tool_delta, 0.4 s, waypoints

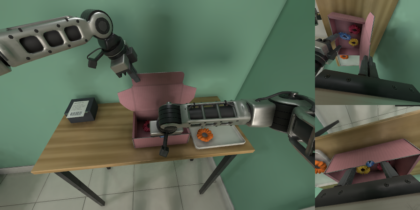R 25 460 320, -4 93 37, -99 0 -11, 70. L -79 258 433, 35 90 27, -10 -25 96, 2. Base. Camera 526, 0 68 74, 100 0 0

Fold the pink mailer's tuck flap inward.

R500499500500500500500 L502486503465501514498 B500500500
